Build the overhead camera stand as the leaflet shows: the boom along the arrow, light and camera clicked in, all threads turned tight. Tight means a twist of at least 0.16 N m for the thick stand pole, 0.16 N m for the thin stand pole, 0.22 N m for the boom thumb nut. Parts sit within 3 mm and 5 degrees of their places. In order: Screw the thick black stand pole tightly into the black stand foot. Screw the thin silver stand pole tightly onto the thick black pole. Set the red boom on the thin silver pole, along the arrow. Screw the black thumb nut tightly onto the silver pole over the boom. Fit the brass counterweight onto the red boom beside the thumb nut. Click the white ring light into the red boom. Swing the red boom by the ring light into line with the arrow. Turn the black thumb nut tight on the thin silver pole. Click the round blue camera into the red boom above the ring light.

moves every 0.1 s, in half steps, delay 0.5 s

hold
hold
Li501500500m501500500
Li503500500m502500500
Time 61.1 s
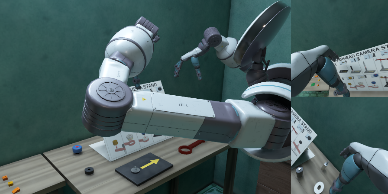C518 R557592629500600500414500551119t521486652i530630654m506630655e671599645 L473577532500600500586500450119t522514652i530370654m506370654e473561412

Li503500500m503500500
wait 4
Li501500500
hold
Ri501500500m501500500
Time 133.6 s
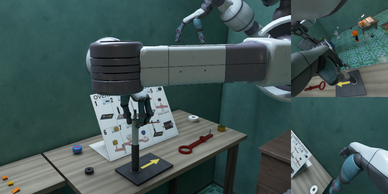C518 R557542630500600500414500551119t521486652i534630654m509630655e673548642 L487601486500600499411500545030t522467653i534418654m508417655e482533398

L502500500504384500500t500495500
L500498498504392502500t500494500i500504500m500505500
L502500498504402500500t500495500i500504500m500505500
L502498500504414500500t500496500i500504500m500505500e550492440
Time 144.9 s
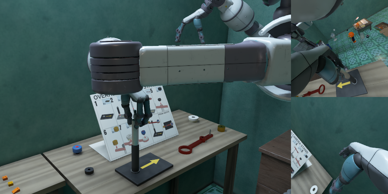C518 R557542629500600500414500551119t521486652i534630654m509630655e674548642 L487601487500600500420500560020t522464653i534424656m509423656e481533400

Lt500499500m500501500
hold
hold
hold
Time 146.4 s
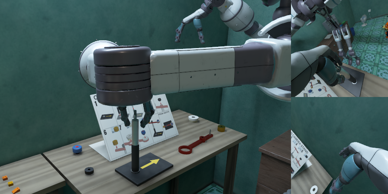C518 R557542629500600500414500551119t521486652i534630654m509630655e673548642 L487602487499600499401499486038t521471653i533413655m509413655e486534386

L502498500504416502500t500496500i500506500m500505500
L502498502504424502500t500496500i500506500m500505500
L502500502504450502500t500501500i500506500m500505500
Li500506500m500505500
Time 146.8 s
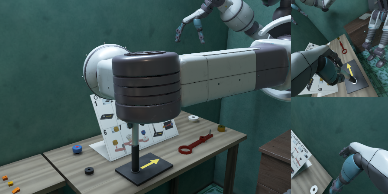C518 R557542629500600500414500551119t521486652i534630654m509630655e673548642 L487602487500600498442499419029t522467653i533417655m509417655e498534365

L500500500500518500500i500501500m500506500
L500502500500550500500t501492499i500502499m500502499
L498502500500572500500t501486497i499505498m500503498e466494538
L498502500500582500500t501480495i498509497m499506496
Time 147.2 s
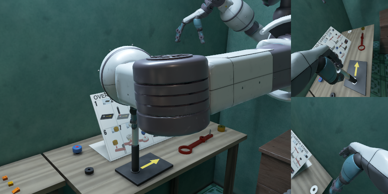C518 R557542629500600500414500551119t521486652i534630654m509630655e673548642 L487601487500600499495500400020t521465654i534425655m509424655e508533353

L498500500498592498500
L498502502498604498500i498510497m500508497
L498500504498612498500m500508497e434500600
L498500502498616500500
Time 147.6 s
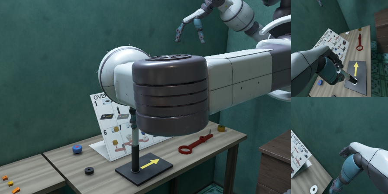C518 R557542630500600500414500551119t521486652i534630654m509630655e673548642 L487601487500600500477500403018t521465654i534427655m509427655e507533354

L498500502498616500500e442494610
L498500504496616500500t500485496i499509497m500507497
L498500504496618502500t500494499i499504499m500503499e456490606
L498500504496614502500t500501500i499500500m500499500
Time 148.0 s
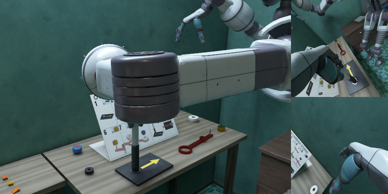C518 R557542629500600500414500551119t521486652i534630654m509630655e673548642 L487602486500600501421500439016t521463653i534427655m509426654e497534366

L498500504496580502500i499499500
L498500504496536502500t499501500
L498500502498508502500t500501500i500500499m500499500
L496500500500498502500t500503500i500500499m500498500
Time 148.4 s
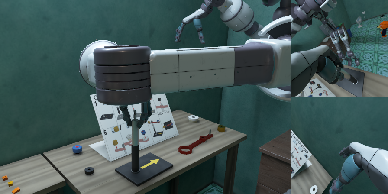C518 R557542629500600500414500551119t521486652i534630654m509630655e673548642 L487602487501600501401500516017t522463653i534427655m509426655e486534387

L498502500500462502500t500506500i499495499m500492500e506496480
L500500500500418502500t500508500i499489499m500488499
L500500498500390500500i499488499e530502418
L498500496500382500500t500502500i500494500m500496500
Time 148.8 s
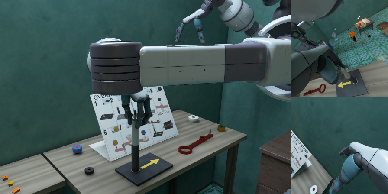C518 R557542630500600500414500551119t521486652i534630654m509630655e673548642 L487601487501600500419501559021t522464654i534423656m509424655e481533399

L498500496502382500500t500499500i501500500e550502392
L502500496502382500500t500496500i501500500
L502498498502384500500t500493500i500503500m500504500e564500390
L502500500502386500500i500505500m500505500
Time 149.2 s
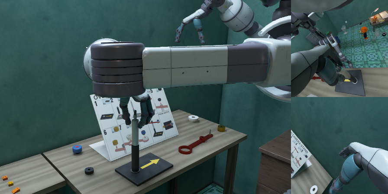C518 R557542630500600500414500551119t521486652i534630654m509630655e673549642 L487602487500600500403500526036t522471654i533415655m509415654e483533395

L500498500504394502500t500495500m500505500
L502498498504406502500t500495500i500505500m500505500e558496424
L502498498504416500500t500501500i500505500m500505500
L502500500504426500500i500505500m500505500
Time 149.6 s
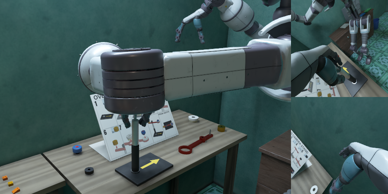C518 R557542629500600500414500551119t521486652i534630654m509630655e673548642 L487602487500600499415499447038t522470654i534412654m509413655e492533375

L502498502504450500500i500505500m500505500
L502498502502480502500i500505500m500505500
L500500500500518502500i500505500m500505500
L500502500500548500500i500505500m500501500e480494522
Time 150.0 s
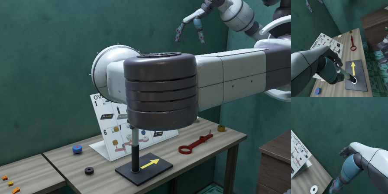C518 R557542629500600500414500551119t521486652i534630654m509630655e673548642 L487602486500600499471499404026t521464654i534418655m509420655e504533358

L498502500500570498500i500505500
L498502500500582498500t500496499i500501499m500502499
L500502500500594500500t500489498i499503498m500506498
L500502500498604500500t501484496i498507497m499508497e438500586
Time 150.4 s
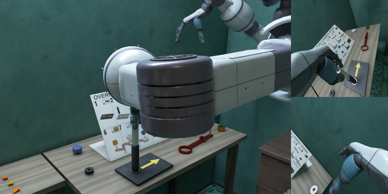C518 R557542629500600500414500551119t521486652i534630654m509630655e673548642 L487601487500600500498500400022t521467654i534424655m509425655e509533352

L498500500498612500500t501483495i498509497m499509496
L498500502498616500500e436496608
L498500502496616500500
L498500502496616500500e448492612
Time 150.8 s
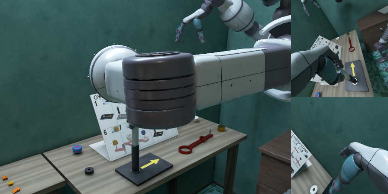C518 R557542629500600500414500551119t521486652i534630654m509630655e673548642 L487602487500600501450500414019t522466653i534426655m509427655e503533358

L498500502496618500500
L496498504496616502500e464490598
L496498504496580502500
L498498504496536502500
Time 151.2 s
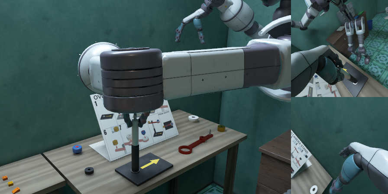C518 R557542629500600500414500551119t521486652i534630654m509630655e673548642 L487602487500600502403500475016t522463653i534426654m509427654e491533376

Lt499486497i498511497
hold
Lt499488497i498509497m500507497
Lt500495499i499504499m500503499
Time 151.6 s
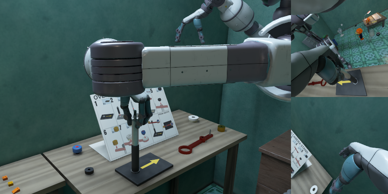C518 R557542629500600500414500551119t521486652i534630654m509630655e673548642 L487602487501600501415500552016t523463653i534426655m509427654e483533396

Lt500500499i500499500m500500499
Lt500501500m500499500
Li500500499
Lt500501500i500500499
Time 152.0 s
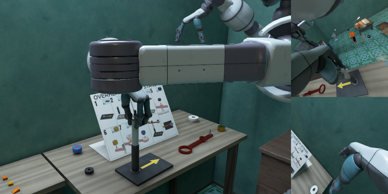C518 R557542629500600500414500551119t521486652i534630654m509630655e673548642 L487602487501600500419501559016t523463653i534426655m508427654e481532400

Lt500502499i500499499m500499499
L498500500t500506500i499493500m500493499
Lt499509500i499489500m500486499
Lt499506501
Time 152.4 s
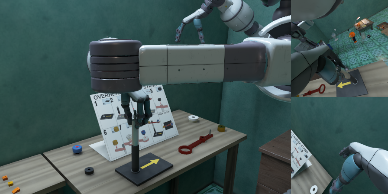C518 R557542629500600500414500551119t521486652i534630654m509630655e673548642 L487602487501600500419501559020t523464653i535423655m509425655e481532400

Lt499502500i500496500m500495500
Li500501500
Lt500498500
Li500501500
hold
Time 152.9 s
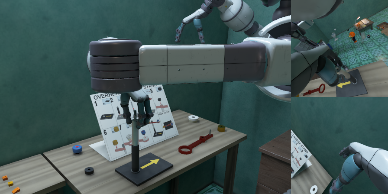C518 R557542630500600500414500551119t521486652i534630654m509630655e673548642 L487602487500600500419501558036t522471653i534414655m509415654e481532400

hold
L500500500502496500500
L500500500502462502500
L502500498500420502500e520502442
L500502496500392500500
L500500496502384500500e540502402
L502502496502382498500
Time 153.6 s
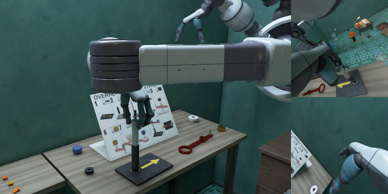C518 R557542629500600500414500551119t521486652i534630654m509630655e673548642 L487602487500600500419501558037t522470653i534413655m509413654e481532400

L502496498502382500500i500501500e558500386
L500496500504384500500t499496500i500505500m500504500
L502498500504388500500e568496394
L502500498504396500500t500496500i500505500m500504500
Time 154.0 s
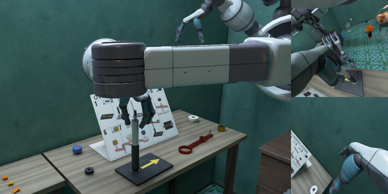C518 R557542630500600500414500551119t521486652i534630654m509630655e674548642 L487602487499600499401499516037t522470653i534413655m509413654e485533391

L502498500504406502500t500496500i500505500m500504500
L500498500504416502500t500496500i500505500m500504500
L502498502504426500500t500496500i500506500m500504500
L502498502504450500500t500501500i500506500m500504501
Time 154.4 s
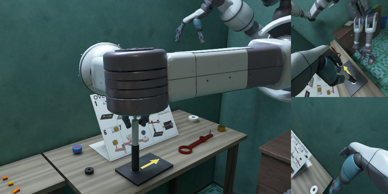C518 R557542629500600500414500551119t521486652i534630654m509630655e673548642 L487602487499600498421498438035t522470653i534415655m509414654e495533370

Li500506500m500504501
L500500500500516502500i500506500m500505500e494494508
L498500500500548500500i500502500m500506500
L498500500500570500500t501496499i499502499m500502499
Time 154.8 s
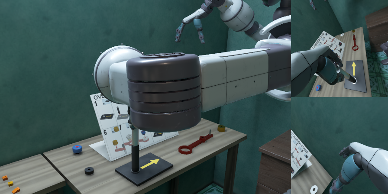C518 R557542629500600500414500551119t521486652i534630654m509630655e673548642 L487602486500600499477499403024t521465653i534422655m509419654e506533355

L498502500500582498500t501490498i499506498m500503498e458500548
L498502500500594500500t501484496i498509497m500505497
L498500500498602500500t501483496i498510496m500506497e438498586
L498500502498610498500t501483496i498511496m500507497
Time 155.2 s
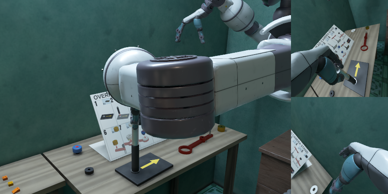C518 R557542629500600500414500551119t521486652i534630654m509630655e673548642 L488602486500600500495500400020t521466653i534428655m509424655e509533352

L498500502498614498500e436498608
L498500502498616500500
L498500502496616502500t500486496i498509497m499506497e448492610
L498500504496616500500t500495499i499504499m500503499
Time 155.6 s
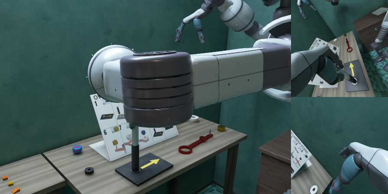C518 R557542629500600500414500551119t521486652i534630654m509630655e673548642 L487602486499600501443500418017t522464653i534428655m509426654e501533362

L498500504496614500500t500501500i499500500m501500500e464490596
L498500504496580502500i500499500m500499500
L500500504496536502500t499501500
L500500500t499501500i500501499m500499499
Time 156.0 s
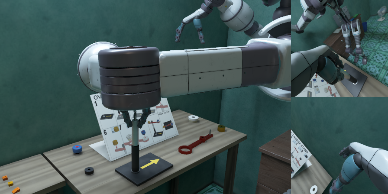C518 R557542629500600500414500551119t521486652i534630654m509630655e673548642 L487602486500600502401500483016t522463653i535428655m509426654e489533381

L498500498500496502500t500503500i499500499m500498500
L498500500500462502500t500506500i499495499m500493500
L500500500500420502500t500508500i499487499m500489500e518502446
L500502498500392500500i499486499
